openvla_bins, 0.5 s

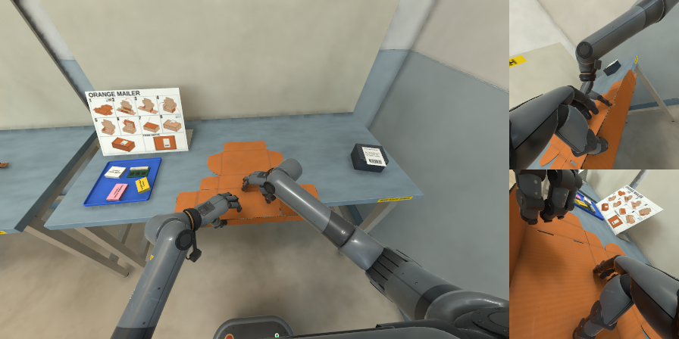R 7 99 768, -2 66 75, -82 -45 37, 96, tips 17 -13 122, 29 106 123, 6 107 125, -18 107 121. L -81 153 626, 31 39 87, -64 76 -11, 46, tips 17 -14 124, 26 -77 125, 6 -77 124, -15 -77 121. Base. Camera 1495, 0 -68 -73

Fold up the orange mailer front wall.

128 128 128 128 128 128 255 128 130 128 128 128 128 128 128 128 128 128 128 125 106 167 117 120 134 72 128 127 128 128 128 128 128 128 128 128 128 128 128 128 128
